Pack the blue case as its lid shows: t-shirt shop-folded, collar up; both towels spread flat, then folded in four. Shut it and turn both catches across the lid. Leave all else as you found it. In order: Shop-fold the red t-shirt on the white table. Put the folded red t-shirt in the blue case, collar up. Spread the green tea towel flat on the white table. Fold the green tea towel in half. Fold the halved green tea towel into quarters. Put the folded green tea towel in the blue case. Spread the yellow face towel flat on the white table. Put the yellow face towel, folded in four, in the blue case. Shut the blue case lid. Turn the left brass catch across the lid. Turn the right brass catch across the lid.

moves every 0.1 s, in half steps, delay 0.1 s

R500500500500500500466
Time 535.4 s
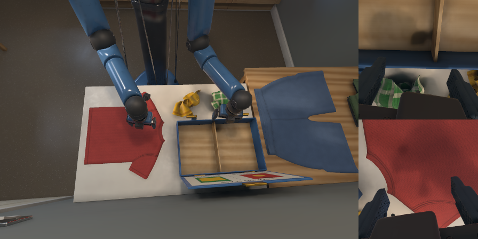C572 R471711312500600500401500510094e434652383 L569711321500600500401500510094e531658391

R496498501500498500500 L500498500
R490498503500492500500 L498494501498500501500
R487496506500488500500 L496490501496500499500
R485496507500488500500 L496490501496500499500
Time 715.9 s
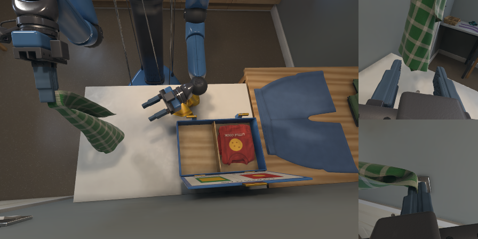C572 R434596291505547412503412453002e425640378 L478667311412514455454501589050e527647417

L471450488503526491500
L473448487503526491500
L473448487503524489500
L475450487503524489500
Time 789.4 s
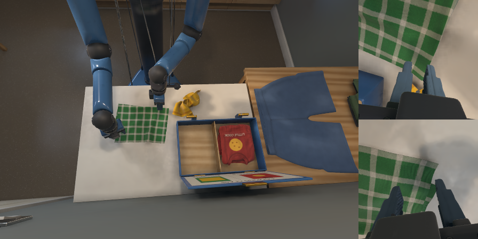C572 R438727304500600501409500460050e425669383 L490721340501598479494521598020e528675421

R500502487500524500500
R500502487498522501500
R499504490498520501500
R500504492500516500500
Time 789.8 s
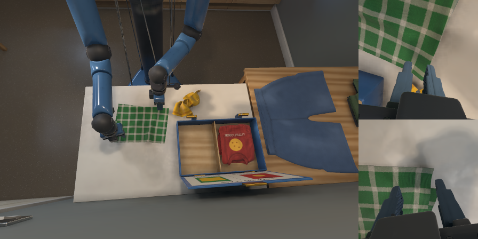C572 R438728301500600501403500477050e425668380 L490721340501598479494521598020e528675421

R500502492500514500500
R500502492500512500500
hold
hold
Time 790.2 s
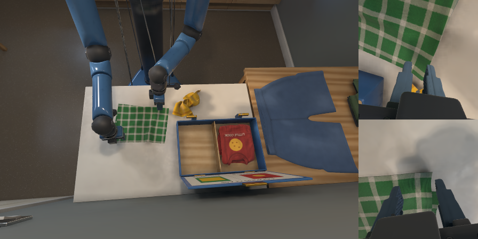C572 R438729299500600501401500488050e425667378 L490721340501598479494521598020e528675421

hold
R503506503500502500500
R508512504499504498500
R509518503499506498500
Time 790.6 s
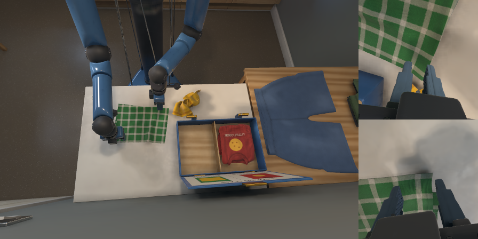C572 R439730299500600501400500490050e425667378 L490721340501598479494521598020e528675421

R507522502498506501500
R504522501498504501500
R502518499500502500500
R500508500
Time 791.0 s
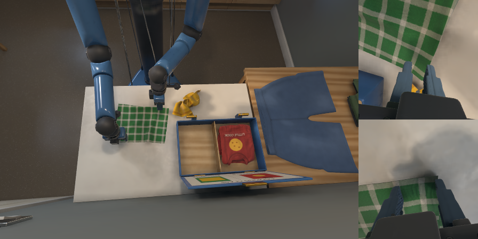C572 R440734300500600500400500494050e426667378 L490721340501598479494521598020e528675421

hold
hold
R500502500
R500504500
R500506500
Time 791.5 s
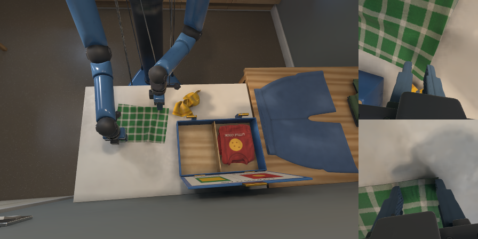C572 R440735300500600500400500494050e426667378 L490721340501598479494521598020e528675421

R500508500
hold
R500508500
hold
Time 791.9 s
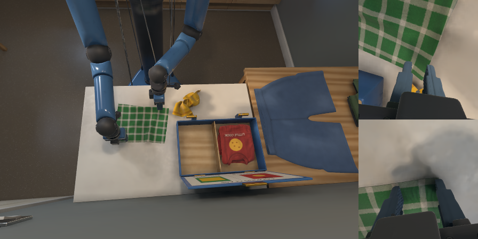C572 R440736300501600500400501494050e426667377 L490721340501598479494521598020e528674421

hold
R501508502500502500492
hold
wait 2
R498506501501500502492
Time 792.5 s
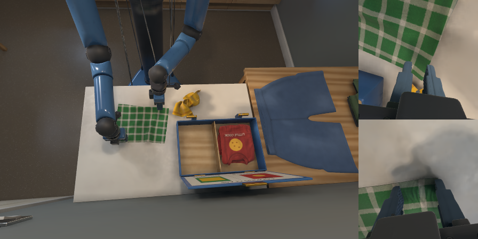C572 R440736300501600500400501494043e426667377 L490721340501598479494521598020e528675421

hold
R499508503498500501492
hold
R497508503501500502492
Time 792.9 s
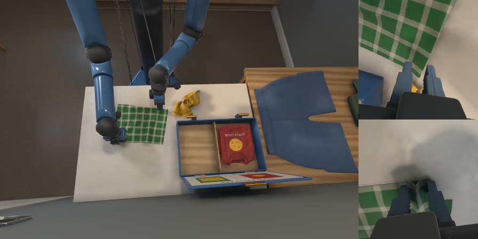C572 R440736299501600500400501494027e426667378 L490721340501598479494521598020e528675421

hold
R496508501501500502492
hold
R497510503501500502495
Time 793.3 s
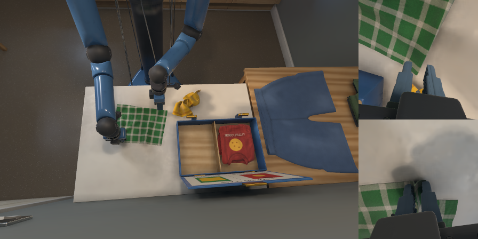C572 R440736299501600500400501495012e426667378 L490721340501598479494521598020e528674421

hold
R497508503500498500497
hold
R497508503501500502500
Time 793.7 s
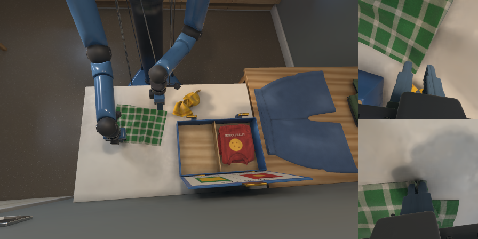C572 R440736299501600500400501494003e426667378 L490721340501598479494521598020e528675421

hold
R499510503501500502497
R499508503
hold
